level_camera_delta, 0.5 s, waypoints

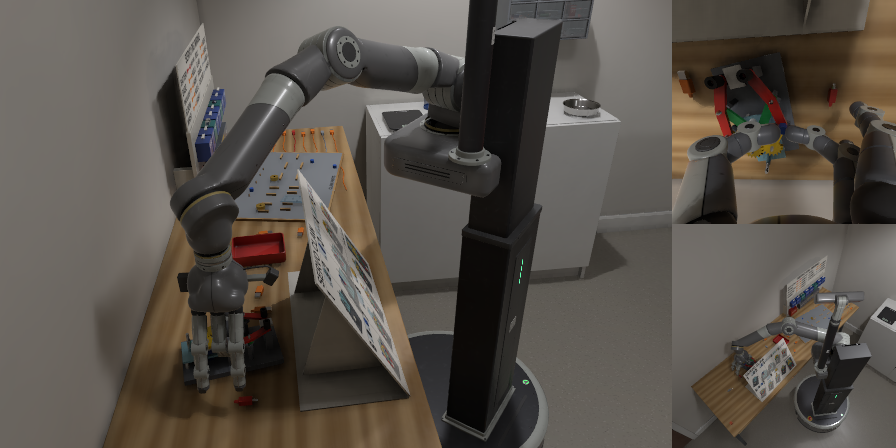R -218 677 771, 0 100 2, 2 2 -100, 5, tips 0 -17 158, 30 94 176, 0 12 161, -30 95 176. Base. Camera 1611, -2 50 87, 100 4 0

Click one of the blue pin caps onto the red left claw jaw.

R500503500501500500495t500507496i500500500m500489494r500500500 B500500500
